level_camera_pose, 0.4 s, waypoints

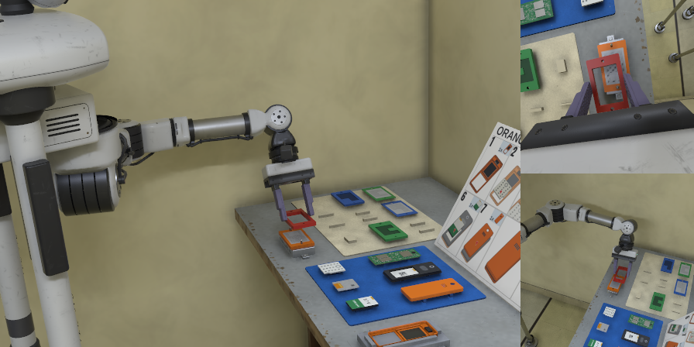R 41 636 1597, 15 89 -44, -95 1 -31, 55. Base. Camera 703, -2 32 95, 100 7 0
R510659649515589456405501469055 B500500500

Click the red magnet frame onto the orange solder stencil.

R510661646512589456404500474043
